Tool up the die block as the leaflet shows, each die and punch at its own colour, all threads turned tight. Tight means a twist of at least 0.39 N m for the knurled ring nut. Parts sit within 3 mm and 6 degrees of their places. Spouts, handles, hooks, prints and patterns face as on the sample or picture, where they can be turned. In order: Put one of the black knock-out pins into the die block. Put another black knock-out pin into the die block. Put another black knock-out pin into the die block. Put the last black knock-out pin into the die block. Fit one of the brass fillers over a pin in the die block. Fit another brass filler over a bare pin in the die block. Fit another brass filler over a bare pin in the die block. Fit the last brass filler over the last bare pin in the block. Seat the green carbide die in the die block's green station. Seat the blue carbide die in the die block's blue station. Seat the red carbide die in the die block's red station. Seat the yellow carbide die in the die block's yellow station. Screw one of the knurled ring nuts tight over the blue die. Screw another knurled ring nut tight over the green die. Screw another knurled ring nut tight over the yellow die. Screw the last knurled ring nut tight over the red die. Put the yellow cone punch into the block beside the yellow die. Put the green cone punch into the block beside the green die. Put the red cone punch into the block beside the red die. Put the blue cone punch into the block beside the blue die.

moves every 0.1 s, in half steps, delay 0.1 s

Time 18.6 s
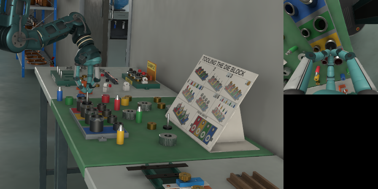C513 R455591662501600499420502560002t500491652i508505652m492505652e396544626

R498510499
R500512500
R500512500
R500512500
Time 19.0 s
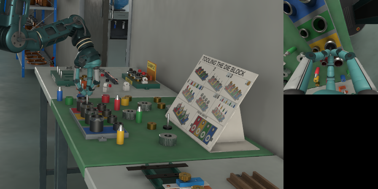C513 R455594662501600499420502560002t500491652i508505652m492505652e396544625

R500510500
R500510500
R500510500
R500512500
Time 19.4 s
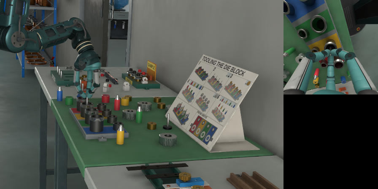C513 R455596662501600499420502560002t500491652i508505652m492505652e396544625

R500512500
R500512500
R500510500
R500510500
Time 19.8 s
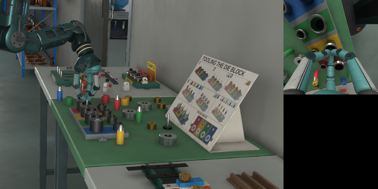C513 R455599662501600499420502560002t500491652i508505652m492505652e396544625

R500512500
R500508500
hold
R500500500
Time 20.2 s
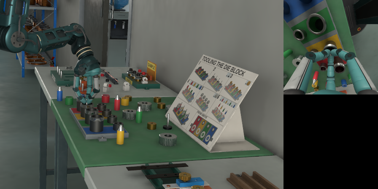C513 R455601662501600499420502560002t500491652i508505652m492505652e396544625

hold
Rt500513493i484491490m516490489
Rt500506497i493496496m508495496
Rt500499500i501500500m499500500
R500498500t500499500
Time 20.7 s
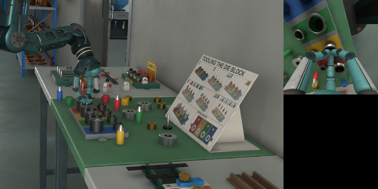C513 R455601662501600499420502560003t500490652i509505652m491505652e396544625

Rt500499500i501501500m499501500
Rt500498499i501501499m499501499
Rt500496499i503502499m497502499
Rt500493500i506503500m494504500
hold
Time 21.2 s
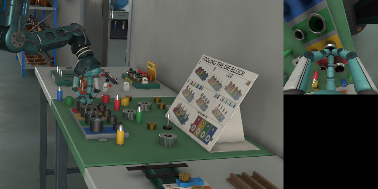C513 R455601662501600499420502560009t500487652i511506652m489506652e396544625

Rt500496501i504502501
hold
hold
R500498500
R502488499i502501500
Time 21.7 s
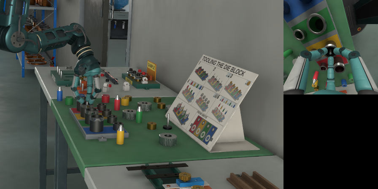C513 R455601662501600499420502560021t500481653i516509652m484509652e396544625

R504474499i501501500
R513470500500502500500
R525476499
R553484497
